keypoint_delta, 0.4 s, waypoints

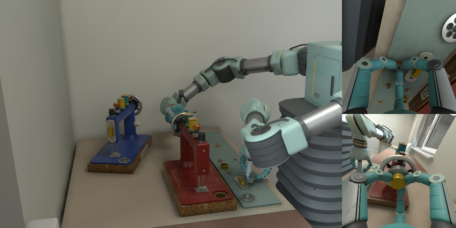R 25 433 1333, 17 -1 -99, -95 25 -17, 26, tips 0 -24 132, 16 12 132, -14 14 132. L 258 587 1161, 0 100 0, -48 0 -88, 15, tips 0 16 132, 13 -7 133, -14 -7 133. Base. Camera 600, -1 29 96, 100 3 0

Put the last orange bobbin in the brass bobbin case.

R501500501486504498514498503t501514491i481494486m510476484 L485476520507501512493501486t500498498i496502497m504502497 B500500500
